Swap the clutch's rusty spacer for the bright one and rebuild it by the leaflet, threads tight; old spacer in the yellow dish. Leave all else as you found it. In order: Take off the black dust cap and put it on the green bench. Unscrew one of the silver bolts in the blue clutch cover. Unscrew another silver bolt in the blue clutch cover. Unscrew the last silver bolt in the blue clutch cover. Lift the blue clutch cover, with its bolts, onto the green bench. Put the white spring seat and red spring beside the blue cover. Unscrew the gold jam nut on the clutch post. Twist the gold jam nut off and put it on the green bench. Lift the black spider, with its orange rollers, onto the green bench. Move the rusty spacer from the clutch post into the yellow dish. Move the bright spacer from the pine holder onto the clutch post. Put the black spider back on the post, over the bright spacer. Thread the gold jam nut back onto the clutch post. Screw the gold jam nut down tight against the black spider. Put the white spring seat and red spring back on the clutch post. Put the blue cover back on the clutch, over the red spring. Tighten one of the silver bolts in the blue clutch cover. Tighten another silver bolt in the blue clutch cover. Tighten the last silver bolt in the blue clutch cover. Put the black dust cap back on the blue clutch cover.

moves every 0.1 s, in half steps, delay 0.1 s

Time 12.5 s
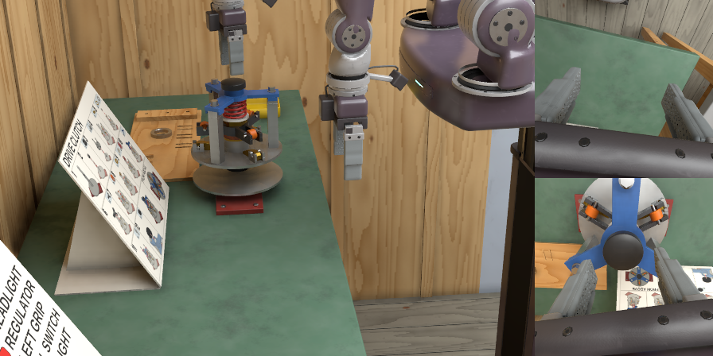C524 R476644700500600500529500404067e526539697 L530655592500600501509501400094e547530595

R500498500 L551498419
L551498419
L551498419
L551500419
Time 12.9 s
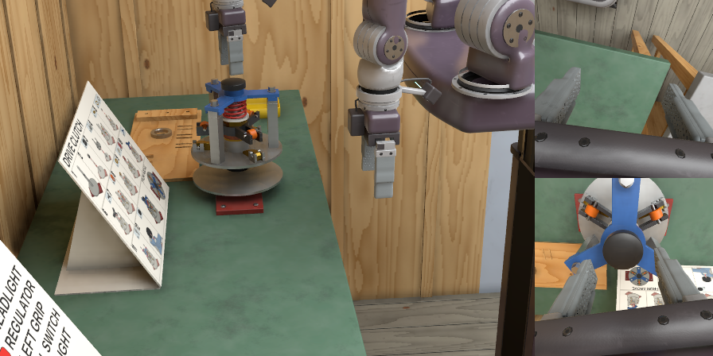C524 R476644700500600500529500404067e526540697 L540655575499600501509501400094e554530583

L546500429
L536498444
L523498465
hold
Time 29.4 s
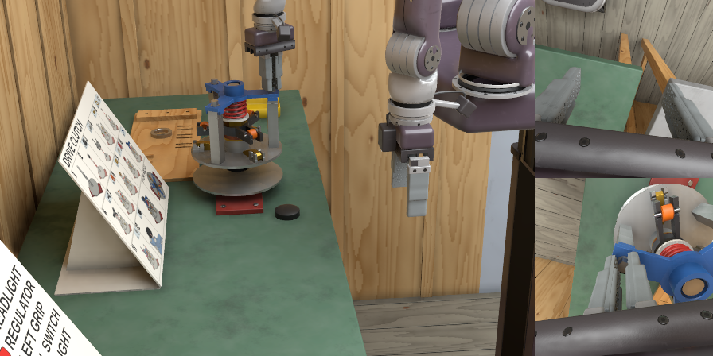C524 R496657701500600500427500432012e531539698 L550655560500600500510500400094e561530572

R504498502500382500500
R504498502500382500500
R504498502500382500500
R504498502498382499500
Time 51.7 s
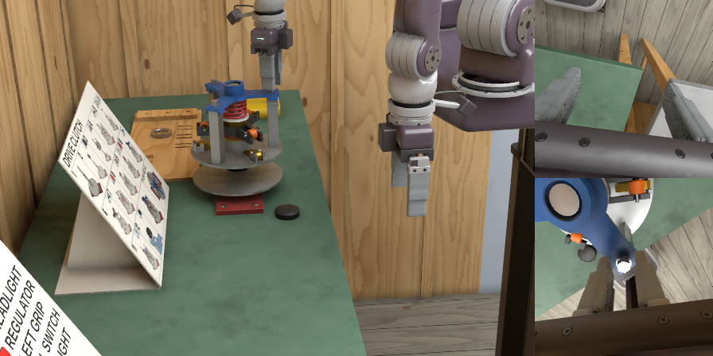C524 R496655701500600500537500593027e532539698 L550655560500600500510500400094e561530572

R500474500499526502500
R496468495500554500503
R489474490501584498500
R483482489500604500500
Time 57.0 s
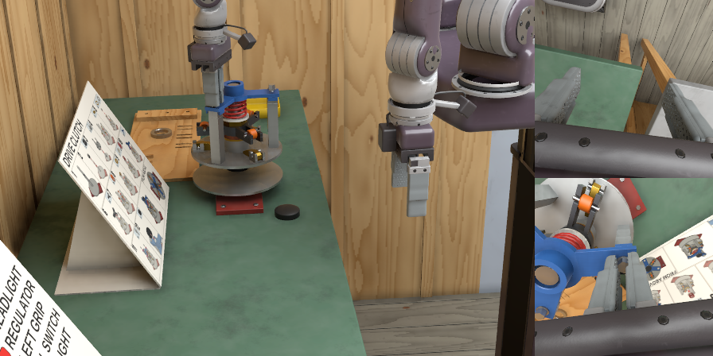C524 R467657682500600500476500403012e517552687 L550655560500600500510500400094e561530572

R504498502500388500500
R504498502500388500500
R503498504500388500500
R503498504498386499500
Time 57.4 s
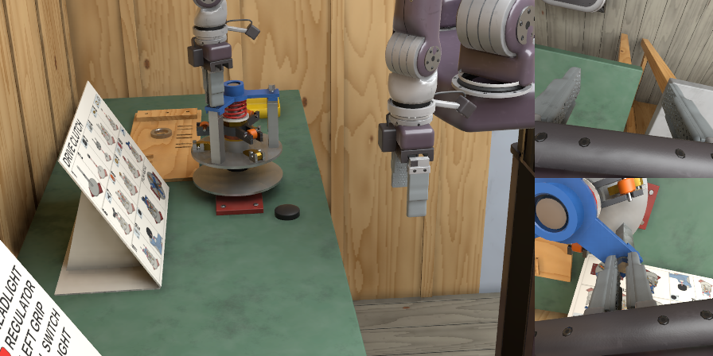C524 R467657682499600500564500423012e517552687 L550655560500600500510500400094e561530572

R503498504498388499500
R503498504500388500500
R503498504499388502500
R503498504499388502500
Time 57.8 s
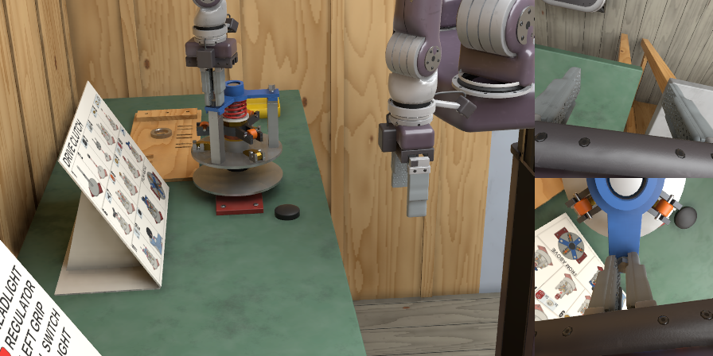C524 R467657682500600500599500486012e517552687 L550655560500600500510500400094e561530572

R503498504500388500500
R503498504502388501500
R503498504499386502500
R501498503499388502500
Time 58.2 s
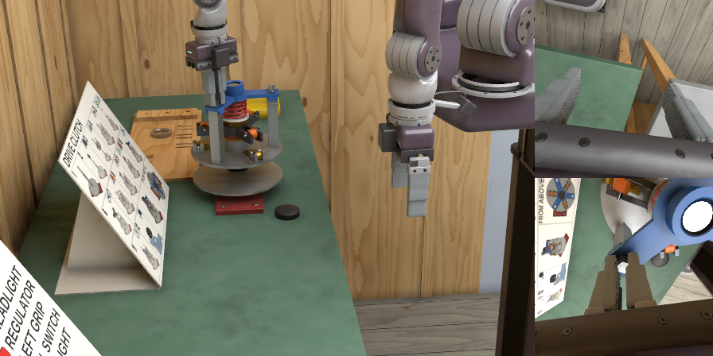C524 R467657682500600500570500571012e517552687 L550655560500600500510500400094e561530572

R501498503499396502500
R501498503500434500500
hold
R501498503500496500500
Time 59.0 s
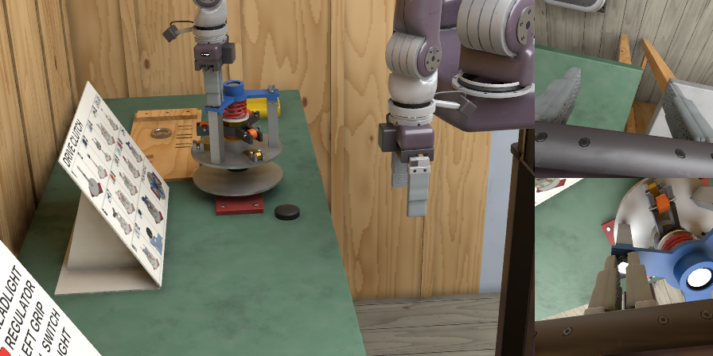C524 R467657682500600500517501599023e517552687 L550655560500600500510500400094e561530572

R504498502
hold
R502500501500508500500
R502498501500548500500
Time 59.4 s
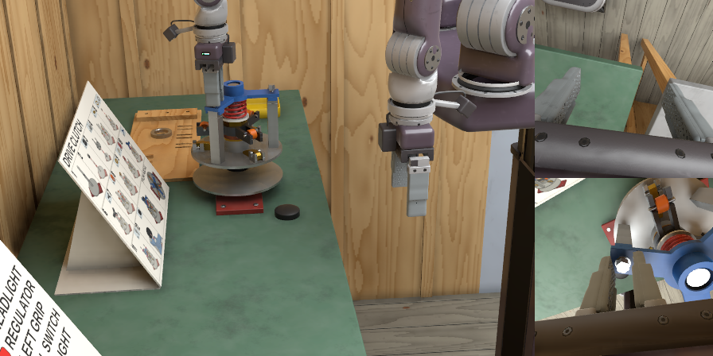C524 R467657682499600499517501598023e517552688 L550655560500600500510500400094e561530572

R502498501501592498500
R502498501501614498500
R502498501500618500500
R502498501502618501500
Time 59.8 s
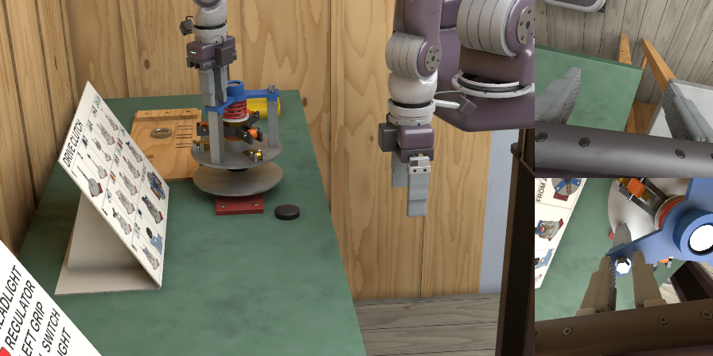C524 R467657682500600499581501558023e517552688 L550655560500600500510500400094e561530572

R504498502500618500500
R503498499500618500500
R502500501501616498500
R502500501501618498500
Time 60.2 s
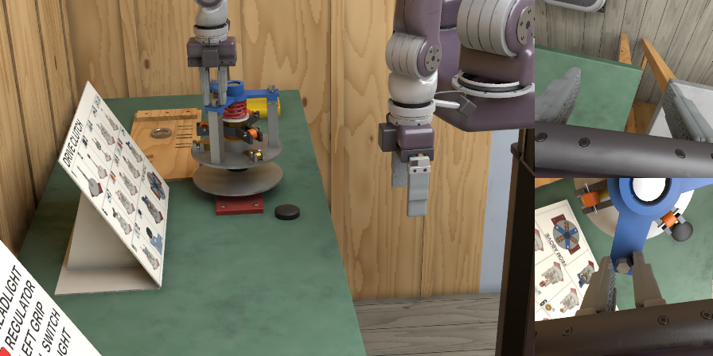C524 R467657682499600500599501486023e518551687 L550655560500600500510500400094e561530572

R502498501500618500500
R502498501500618500500
R504498502500618500500
R502498501500616500500
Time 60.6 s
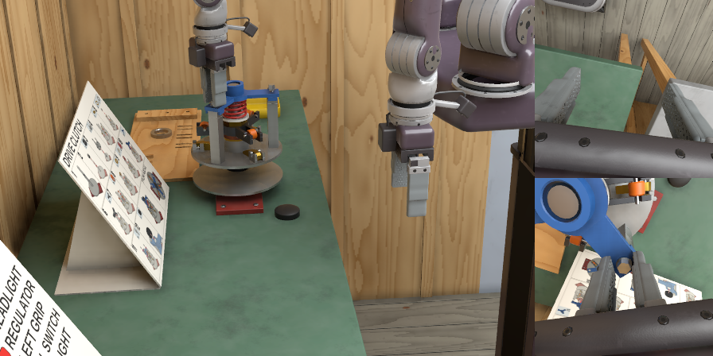C524 R467657682500600500543500410023e517552687 L550655560500600500510500400094e561530572

R502498501500618500500
R502498501500618500500
R502498501500618500500
R502498501500616500500
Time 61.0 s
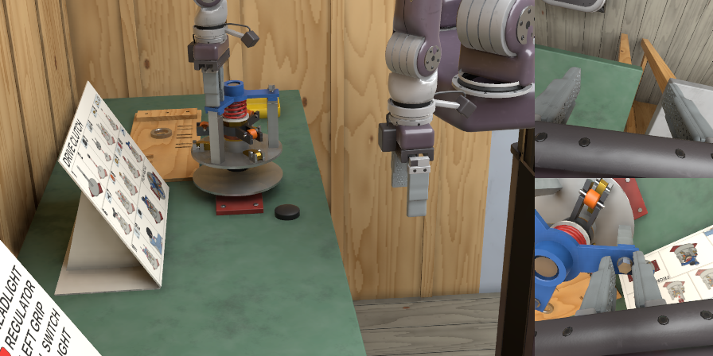C524 R467657682500600500459500409023e517552687 L550655560500600500510500400094e561530572

R502498501500618500500
R502498501500618500500
R502498501500616500500
R502498501500616500500
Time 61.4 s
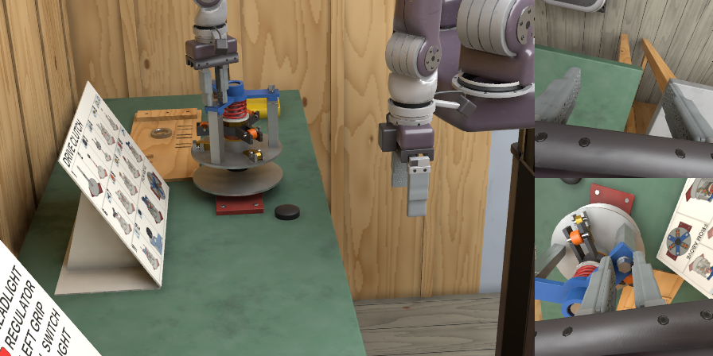C524 R467657682500600500407500463023e517552687 L550655560500600500510500400094e561530572

R502500501500618500500
R502500501500620500500
R502498501500608500500
R502498501502568501500
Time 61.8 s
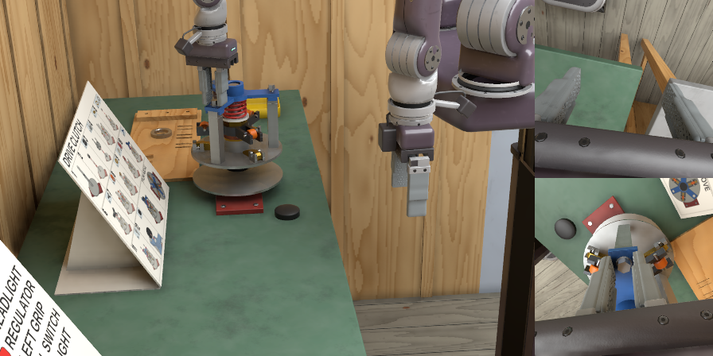C524 R467657682500600499412500547023e517552687 L550655560500600500510500400094e561530572

R502498501502526501477
hold
hold
hold
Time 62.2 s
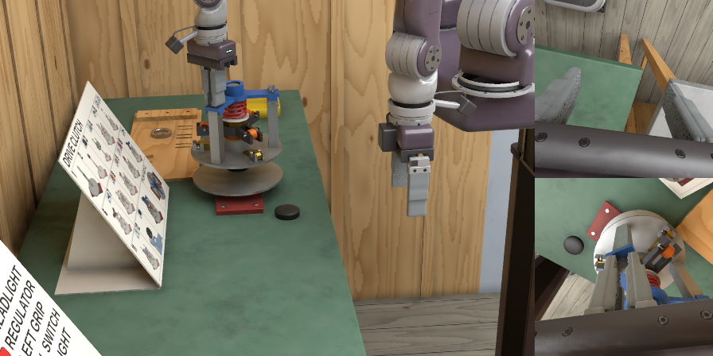C524 R467657682500600500423500564012e517552687 L550655560500600500510500400094e561530572

R502498501500490500500
R502498501500450500500
R504498502499408502500
R504498502497388501500
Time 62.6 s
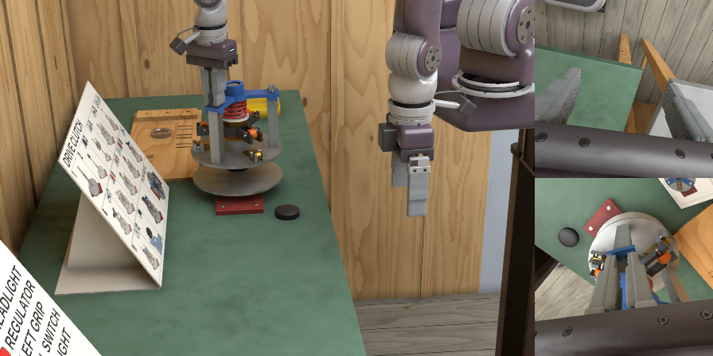C524 R467657682500600500410500543012e517552687 L550655560500600500510500400094e561530572

R504498502498384499500
R504498502500384500500
R504498502500382500500
R504498502500382500500
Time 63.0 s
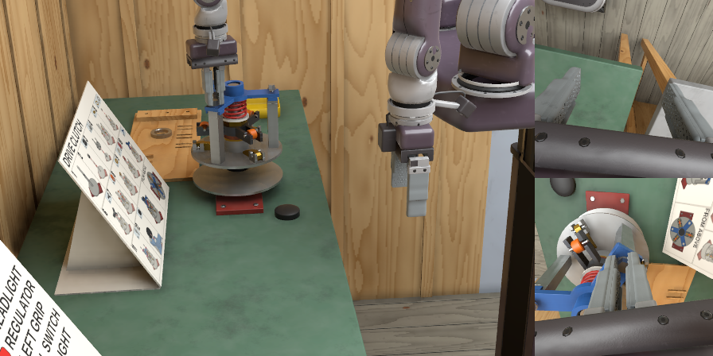C524 R467657682499600499414499450012e518552687 L550655560500600500510500400094e561530572

R504498502500382500500
R504498502500382500500
R504498502500384500500
R504498502500382500500
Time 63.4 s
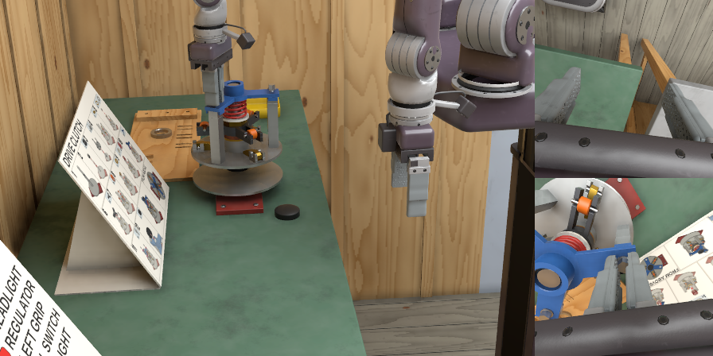C524 R467657682500600500472499404012e518552687 L550655560500600500510500400094e561530572

R504498502500382500500
R504498502500382500500
R503498504500382500500
R503498504500382500500
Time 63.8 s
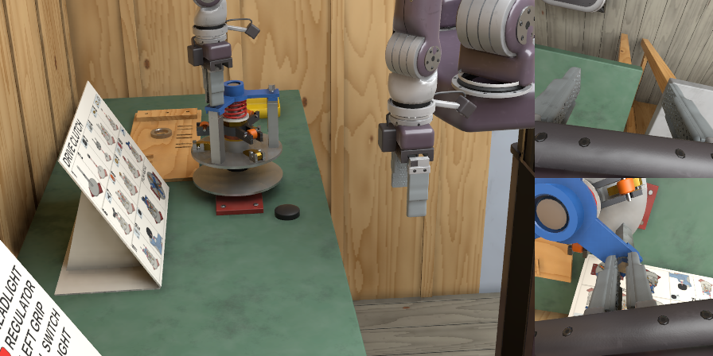C524 R467657682500600500564500423012e518552687 L550655560500600500510500400094e561530572

R503498504499382502500
R503498504499382502500
R503498504500382500500
R503498504500382500500
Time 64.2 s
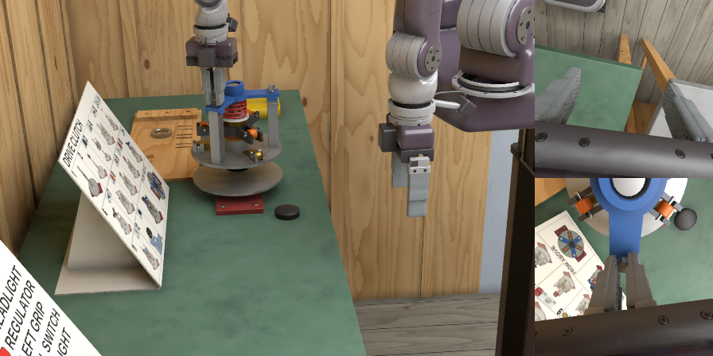C524 R467656682500600500600500500012e518552687 L550655560500600500510500400094e561530572

R503498504500382500500
R503498504500382500500
R503498504500384500500
R501498503499382502500
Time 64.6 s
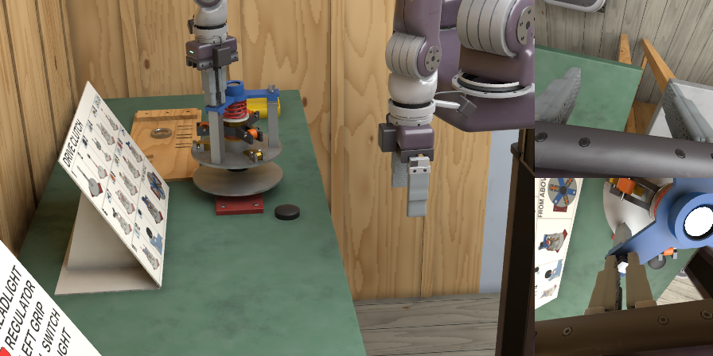C524 R467656682500600500572500569012e518552687 L550655560500600500510500400094e561530572

R501498503499390502500
R501498503500430500500
hold
Re495494502 Le502500501
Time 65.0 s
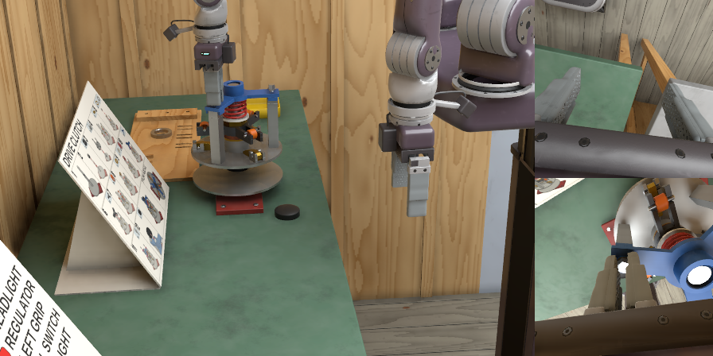C524 R467656682500600500517500599012e518552687 L550655560500600500510500400094e561530572

hold
hold
hold
R503498504500500500511
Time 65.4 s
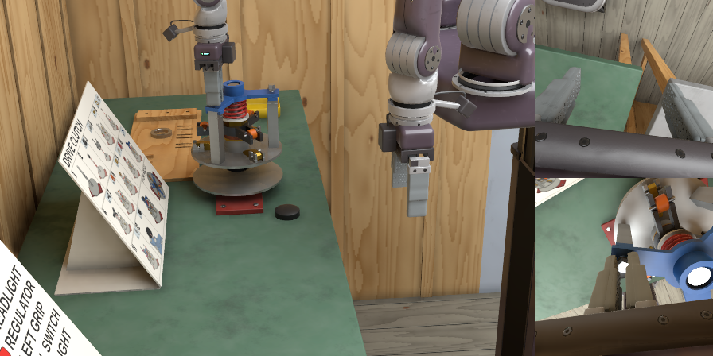C524 R467656682500600500517500599012e517551687 L550655560500600500510500400094e562530572

hold
hold
R502498501
R503498499499508502500
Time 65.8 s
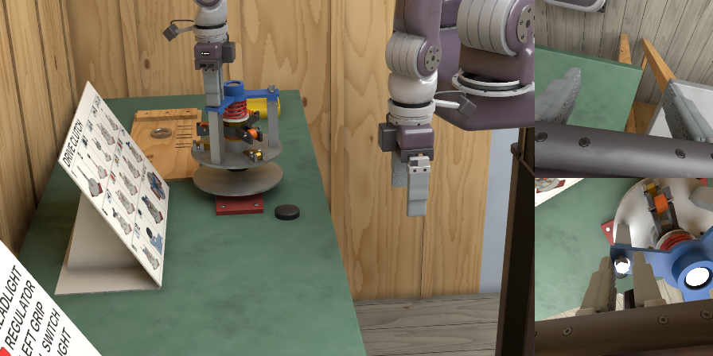C524 R467656682500600500517500599023e517551687 L550655560500600500510500400094e562530572

R503498499500548500500
R502498501500592500500
R502498501500614500500
R502498501500616500500
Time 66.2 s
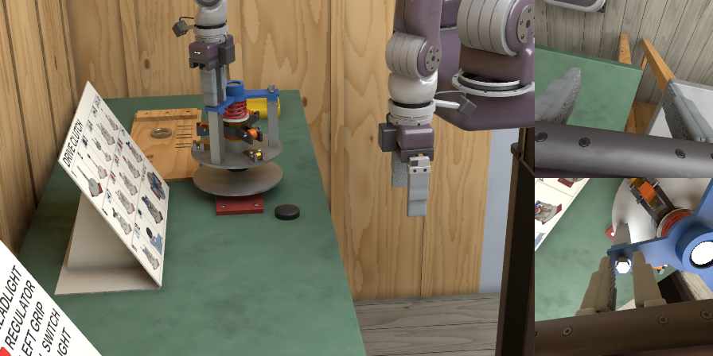C524 R467656682500600500558501581023e517551687 L550655560500600500510500400094e562530572

R502498501500618500500
R502498501500618500500
R502498501501618498500
R502500501501618498500
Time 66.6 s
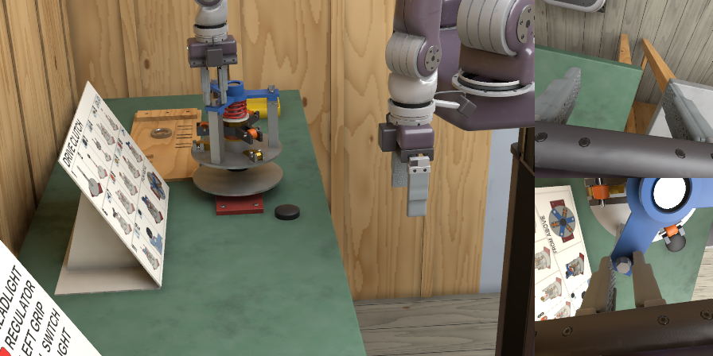C524 R467656682499600500600501508023e517551687 L550655560500600500510500400094e562530572

R502500501500618500500
R502498501500618500500
R502496501500618500500
R502498501500618500500
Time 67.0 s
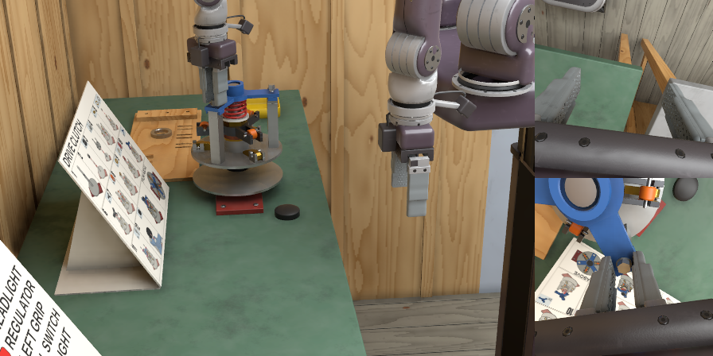C524 R467656682500600500561500421023e517551687 L550655560500600500510500400094e562530572

R502500501500616500500
R502498501500618500500
R502498501500618500500
R504498502500618500500
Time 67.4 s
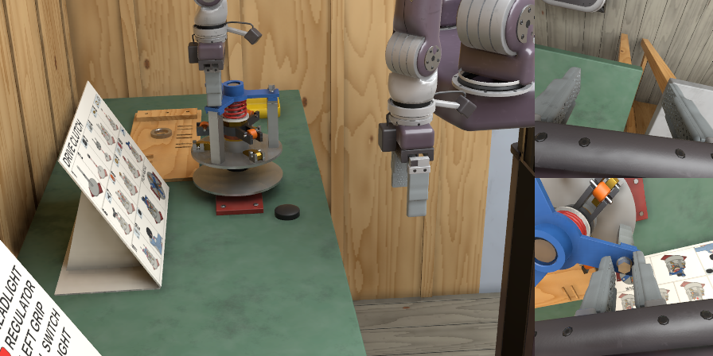C524 R467656682499600500490500401023e517551687 L550655560500600500510500400094e562530572

R504498502500616500500
R502498501500616500500
R502498501500616500500
R502498501500620500500
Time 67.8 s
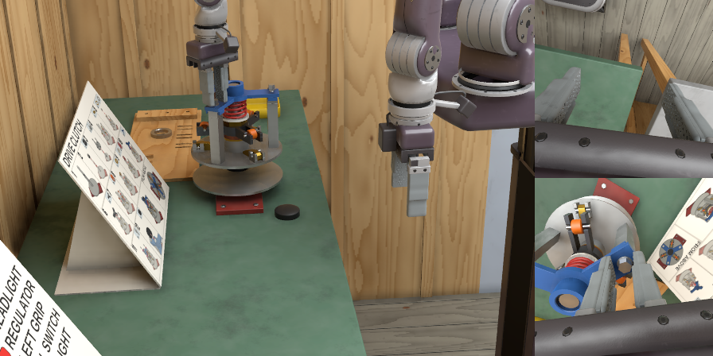C524 R467656682500600500418500443023e517551687 L550655560500600500510500400094e562530572

R502498501500618500500
R502500501500616500500
R502498501500616500500
R502498501500610500500
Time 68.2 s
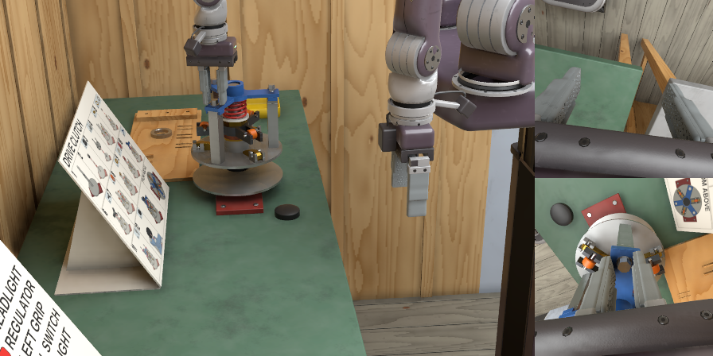C524 R467656682500600500404500527023e517551687 L550655560500600500510500400094e562530572

R502498501500570500500
R502498501500526500477
hold
hold
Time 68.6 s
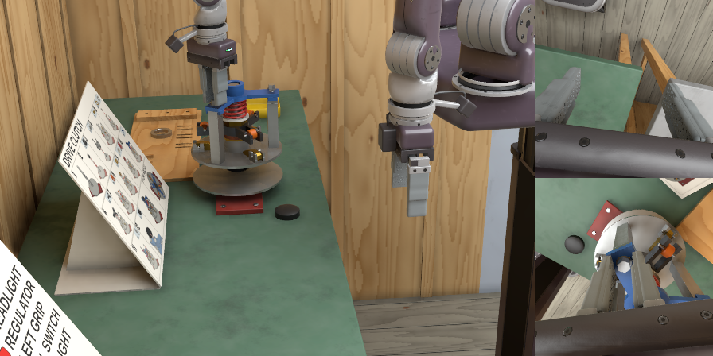C524 R467656682500600500423501564012e517551687 L550655560500600500510500400094e562530572

hold
R502498501501490503500
R502498501499450502500
R502498501500408500500
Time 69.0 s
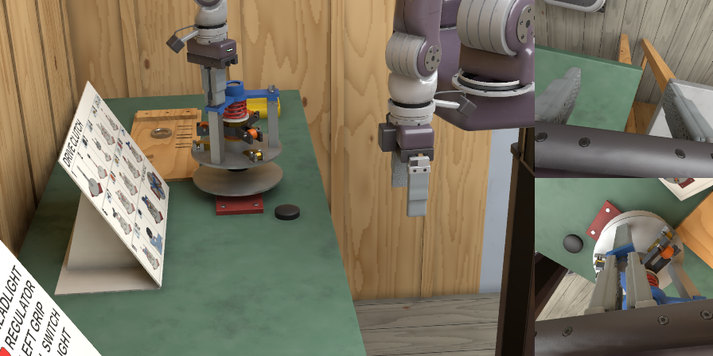C524 R467656682499600500419500558012e517551687 L550655560500600500510500400094e562530572

R502498501500388500500
R502498501500384500500
R502498501500384500500
R504498502500382500500
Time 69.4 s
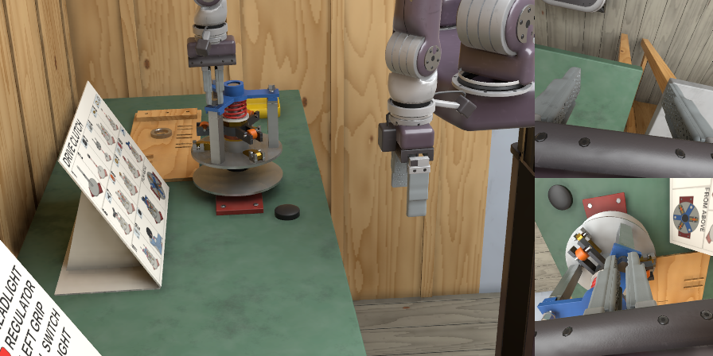C524 R467656682500600500402500481012e517551687 L550655560500600500510500400094e562530572

R504498502498382499500
R504498502498382499500
R504498502500382500500
R504498502500382500500
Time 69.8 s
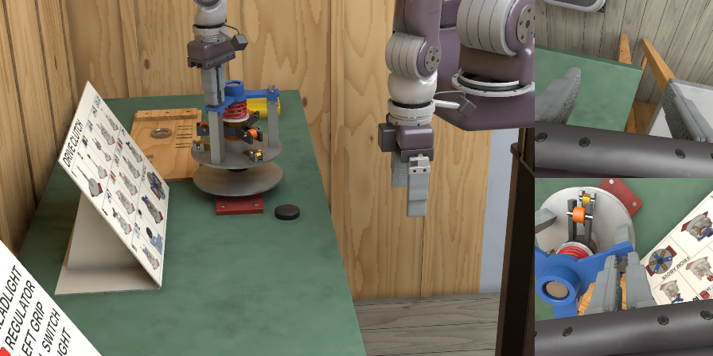C524 R467656682500600500462500407012e517551687 L550655560500600500510500400094e562530572

R504498502500382500500
R504498502500382500500
R504498502500382500500
R504498502500384500500
